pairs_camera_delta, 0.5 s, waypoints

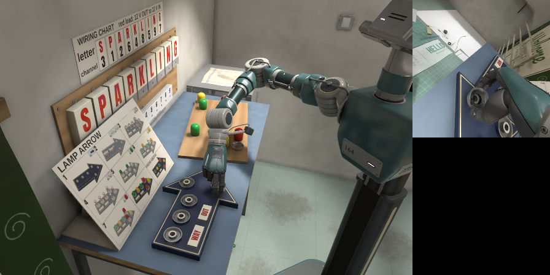R 42 158 1034, -3 84 54, -10 53 -84, 47, tips 15 15 124, 24 76 126, 6 77 126, -10 42 56, -22 42 51. Base. Camera 758, 3 -83 -55

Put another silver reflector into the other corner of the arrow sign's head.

position x=+4 y=+7 z=+5 rotation rx=+0.5 ry=-0.1 rz=-0.6 grip=-15 thumb thumb_x=+1 thumb_y=+21 thumb_z=-4 index index_x=-1 index_y=-10 index_z=-2 middle middle_x=+0 middle_y=-11 middle_z=-3 ring ring_x=+0 ring_y=+0 ring_z=+0 little little_x=+0 little_y=+0 little_z=+0
